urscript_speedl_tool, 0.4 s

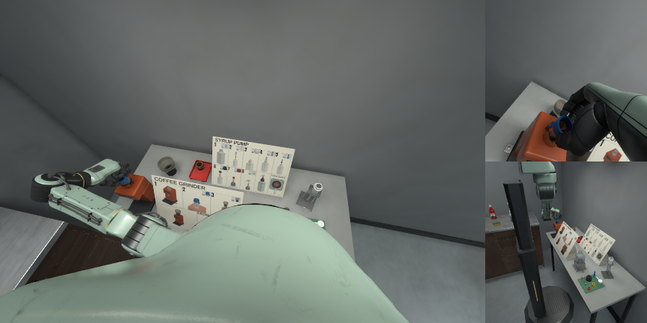R -546 703 365, 2 99 11, 38 -11 92, 32, tips 18 29 148, 30 81 150, 8 81 150, -14 52 68. Base. Head 12 57. Camera 961, 0 84 54, 100 0 0

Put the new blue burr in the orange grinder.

speedl(in_tool([-0.002, -0.009, 0.006, 0.02, 0.00, 0.00]), a=5)
rq_move(216)
set_thumb([0.000, 0.000, 0.000])
set_index([0.000, 0.000, 0.000])
set_middle([0.000, 0.000, 0.000])
set_ring([0.000, 0.000, 0.000])
set_base([0.000, 0.000, 0.000])
set_head([0.00, 0.00])
